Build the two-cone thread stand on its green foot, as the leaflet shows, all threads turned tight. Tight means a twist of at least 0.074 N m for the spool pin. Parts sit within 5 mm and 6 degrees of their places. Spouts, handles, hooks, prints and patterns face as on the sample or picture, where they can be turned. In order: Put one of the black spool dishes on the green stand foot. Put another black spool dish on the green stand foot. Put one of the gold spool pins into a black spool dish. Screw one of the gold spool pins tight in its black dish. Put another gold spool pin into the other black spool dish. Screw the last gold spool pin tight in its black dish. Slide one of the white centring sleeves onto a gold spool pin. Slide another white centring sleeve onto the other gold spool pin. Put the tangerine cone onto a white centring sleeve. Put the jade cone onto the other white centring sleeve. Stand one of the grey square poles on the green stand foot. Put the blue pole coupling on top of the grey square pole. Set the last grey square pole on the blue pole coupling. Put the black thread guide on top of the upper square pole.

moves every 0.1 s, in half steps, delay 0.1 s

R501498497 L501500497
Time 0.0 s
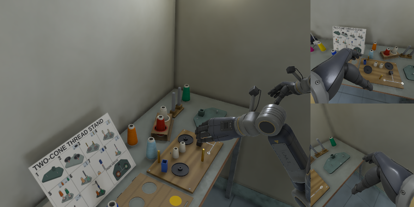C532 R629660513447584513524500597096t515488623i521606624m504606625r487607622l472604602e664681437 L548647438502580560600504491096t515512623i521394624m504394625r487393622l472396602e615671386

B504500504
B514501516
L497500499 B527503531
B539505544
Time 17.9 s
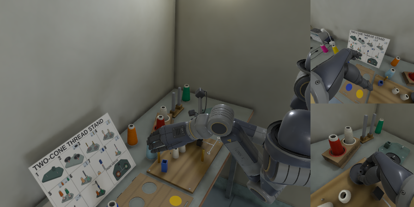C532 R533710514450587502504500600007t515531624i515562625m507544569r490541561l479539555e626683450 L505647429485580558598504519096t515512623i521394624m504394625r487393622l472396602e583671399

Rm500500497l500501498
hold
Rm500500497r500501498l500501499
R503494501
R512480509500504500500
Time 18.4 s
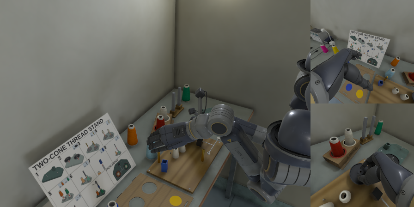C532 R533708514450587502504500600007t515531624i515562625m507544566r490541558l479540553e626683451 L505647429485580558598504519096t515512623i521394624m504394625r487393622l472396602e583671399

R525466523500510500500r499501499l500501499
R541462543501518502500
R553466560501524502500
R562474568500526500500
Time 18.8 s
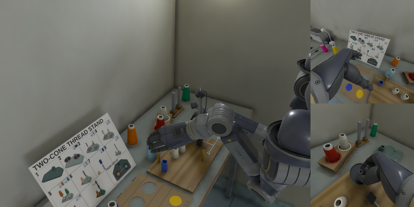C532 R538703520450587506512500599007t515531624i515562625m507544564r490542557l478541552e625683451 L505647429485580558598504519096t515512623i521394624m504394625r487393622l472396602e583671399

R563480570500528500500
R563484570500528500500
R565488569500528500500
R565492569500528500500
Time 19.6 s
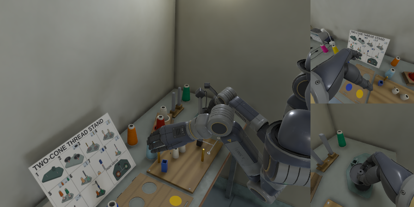C532 R565698551456586525551501586007t515531624i515562625m507544564r490542557l478541552e619682456 L505647430485580558598504519096t515512623i521394624m504394625r487393622l472396602e583671399

R562510568502528499500t502508498i501493498e487494533
R557516562502526499500
R549522553500522500500i501492498r500501499
R532526532500514500500t500509498i501491498
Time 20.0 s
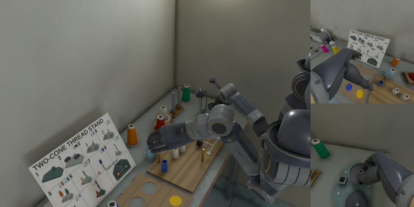C532 R579700567462586534568501573008t516531624i515562625m507545563r490542557l478541552e616681463 L505647430485580558598504519096t515512623i521394624m504394625r487393622l472396602e583671399

R518524515502508499500t500508498i501492498
R507512505
Rt501508498
R501498497
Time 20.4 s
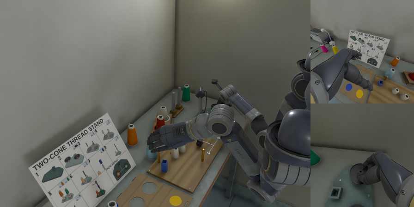C532 R584705572465586537573501568008t516531624i515562626m507545563r490543556l478541551e615680465 L505647430485580558598504519096t515512623i521394624m504394625r487393622l472396602e583671399

hold
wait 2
R498498497
hold
R500496496
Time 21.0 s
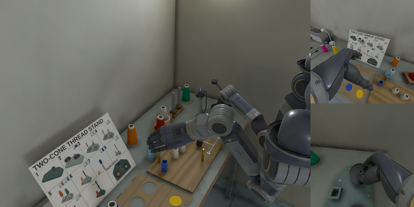C532 R584706572465586537573501568008t516531624i515562626m507545563r490543556l478541551e615680465 L505647430485580558598504519096t515512623i521394624m504394625r487393622l472396602e583671399

hold
R501498497
hold
R501500497
R501506497501500502500
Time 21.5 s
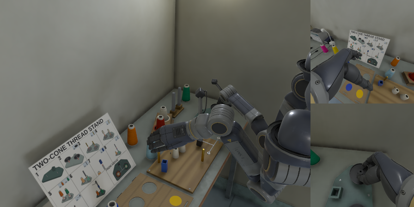C532 R584705572465586537573501568008t516531624i515562626m507545563r490543556l478541551e615680465 L505647430485580558598504519096t515512623i521394624m504394625r487393622l472396602e583671399

R501512497
R501516497503500501500
R501518497
R501520497
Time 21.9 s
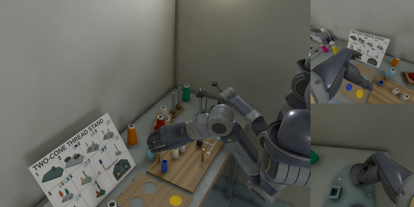C532 R584709572464586538573500568008t516531624i515562626m507545563r490543556l478541551e615680464 L505647430485580558598504519096t515512623i521394624m504394625r487393622l472396602e583671399

R501522497
R501520497
R501516497
R501512497
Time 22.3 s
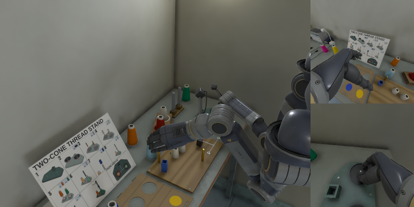C532 R583714572464585538573500568008t516531624i515562626m507545563r490543556l478541551e616681463 L505647430485580558598504519096t515512623i521394624m504394625r487393622l472396602e583671399

R502506499
hold
Rt501510497i502490497
R501502497t501511497i502489497
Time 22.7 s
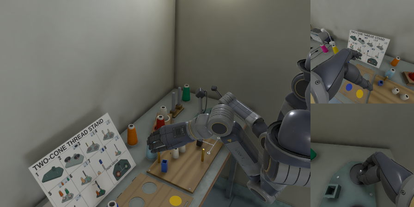C532 R584715572464585538573500568008t516531624i515562626m507545563r490543556l478541551e616681463 L505647429485580558598504519096t515512623i521394624m504394625r487393622l472396602e583671399

Rt501513496i502487496
Rt500507498i500494498
R501500497t500499500i499500500
R501498497t500498500i500502500
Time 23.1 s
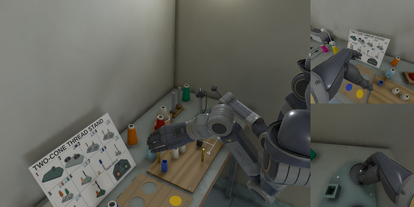C532 R584715572464585538573500568008t516531624i515562625m507545563r490543556l478541551e616681463 L505647429485580558598504519096t515512623i521394624m504394625r487393622l472396602e583671399

Rt500497500i500503500
R501488497t500497500i500504500
R501470497t500492500i500508500m500500502r500499502l500499502
R500456500t500491500i500510500m500499506r500498504l500499504
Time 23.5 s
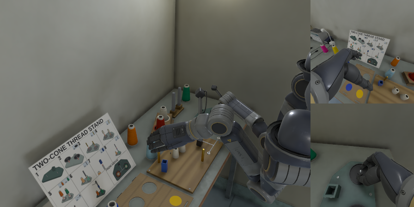C532 R584713572464586538573500568013t516527624i515566625m507545563r490543556l478541551e616681463 L505647430485580558598504519096t515512623i521394624m504394625r487393622l472396602e583671399

R501452497t499493500m500498508r500499503l500499503
R501462497m499499507r500499506l501498503
Ri500501500m499500505l501498503
Rr500499505l501499503
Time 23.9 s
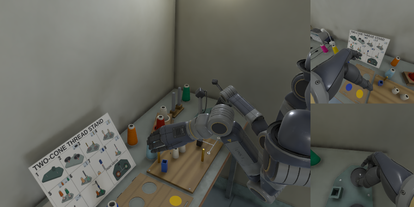C532 R584705572464585538573500568025t515519625i515575625m506543572r490541562l478539556e615680464 L505647430485580558598504519096t515512623i521394624m504394625r487393622l472396602e583671399

Rr500500502
Rr500500501l500500501
Rr500500501l500500501
hold
Rt500497501i500504501m500500505
Rt500488501i502512501m499504521
